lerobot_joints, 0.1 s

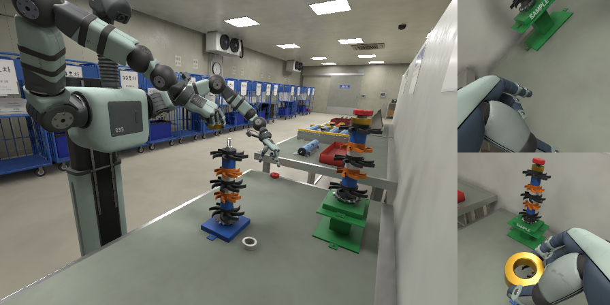R joints 154 15 39 114 12 -2 27, 499 31 330, -1 62 -78, 100 0 -1, 28, tips 13 12 105, 13 69 105, 5 38 53, -8 36 47. L joints 122 31 -21 72 -39 -19 -24, 578 414 109, -3 -17 -99, -98 22 -1, 61, tips 13 11 103, 13 -89 104, 5 -37 62, -8 -33 55. Torso joints 682. Base. Camera 858 -573 437, -43 86 -27, 89 46 4
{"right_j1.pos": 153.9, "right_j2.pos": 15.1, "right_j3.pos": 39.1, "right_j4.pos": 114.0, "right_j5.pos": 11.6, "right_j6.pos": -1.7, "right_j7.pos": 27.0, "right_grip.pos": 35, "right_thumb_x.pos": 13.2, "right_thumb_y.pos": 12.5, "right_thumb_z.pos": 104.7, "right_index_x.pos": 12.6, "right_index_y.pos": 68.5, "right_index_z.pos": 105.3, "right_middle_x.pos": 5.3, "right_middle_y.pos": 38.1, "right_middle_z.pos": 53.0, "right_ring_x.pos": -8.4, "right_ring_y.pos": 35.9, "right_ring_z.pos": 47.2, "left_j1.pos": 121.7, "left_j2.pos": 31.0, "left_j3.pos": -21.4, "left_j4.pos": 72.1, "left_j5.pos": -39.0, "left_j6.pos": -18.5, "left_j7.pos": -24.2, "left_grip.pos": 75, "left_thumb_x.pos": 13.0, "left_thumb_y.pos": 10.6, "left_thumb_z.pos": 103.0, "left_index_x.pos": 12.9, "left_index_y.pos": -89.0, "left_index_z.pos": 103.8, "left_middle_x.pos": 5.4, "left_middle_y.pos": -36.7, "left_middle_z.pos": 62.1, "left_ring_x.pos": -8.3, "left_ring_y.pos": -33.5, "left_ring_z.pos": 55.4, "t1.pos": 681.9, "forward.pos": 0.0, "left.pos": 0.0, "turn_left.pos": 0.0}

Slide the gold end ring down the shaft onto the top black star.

{"right_j1.pos": 150.4, "right_j2.pos": 16.0, "right_j3.pos": 36.6, "right_j4.pos": 108.1, "right_j5.pos": 9.7, "right_j6.pos": -4.6, "right_j7.pos": 22.5, "right_grip.pos": 16, "right_thumb_x.pos": 14.9, "right_thumb_y.pos": 28.5, "right_thumb_z.pos": 102.4, "right_index_x.pos": 14.4, "right_index_y.pos": 51.9, "right_index_z.pos": 102.7, "right_middle_x.pos": 5.3, "right_middle_y.pos": 37.3, "right_middle_z.pos": 53.0, "right_ring_x.pos": -8.4, "right_ring_y.pos": 36.0, "right_ring_z.pos": 47.2, "left_j1.pos": 115.1, "left_j2.pos": 35.3, "left_j3.pos": -20.8, "left_j4.pos": 62.4, "left_j5.pos": -40.2, "left_j6.pos": -20.3, "left_j7.pos": -26.9, "left_grip.pos": 76, "left_thumb_x.pos": 13.2, "left_thumb_y.pos": 10.3, "left_thumb_z.pos": 103.4, "left_index_x.pos": 13.0, "left_index_y.pos": -89.2, "left_index_z.pos": 103.8, "left_middle_x.pos": 5.4, "left_middle_y.pos": -36.7, "left_middle_z.pos": 61.9, "left_ring_x.pos": -8.3, "left_ring_y.pos": -33.5, "left_ring_z.pos": 55.5, "t1.pos": 681.9, "forward.pos": 0.0, "left.pos": 0.0, "turn_left.pos": 0.0}
